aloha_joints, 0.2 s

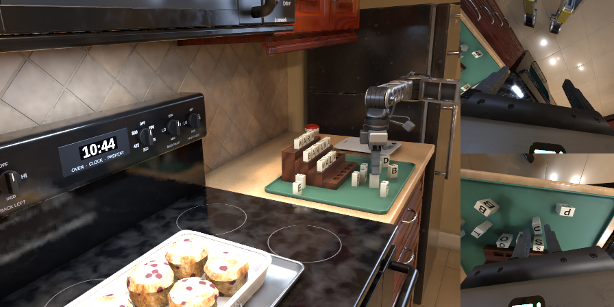R joints 77 83 -75 122 -90 93 -112, 340 -352 64, 0 0 -100, 48 87 0, 29. L joints 127 14 -83 104 -51 95 -86, 280 -12 276, 0 0 -100, 0 100 0, 110. Torso joints 427. Camera 1006 612 470, -22 -93 -29, -97 25 -6
[2.215, 0.243, -1.449, 1.808, -0.895, 1.666, -1.501, 1.00, 1.347, 1.452, -1.311, 2.132, -1.574, 1.621, -1.959, 0.26, 0.427]

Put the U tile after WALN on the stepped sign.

[2.214, 0.243, -1.449, 1.808, -0.895, 1.666, -1.501, 1.00, 1.342, 1.453, -1.313, 2.133, -1.578, 1.615, -1.958, 0.26, 0.427]
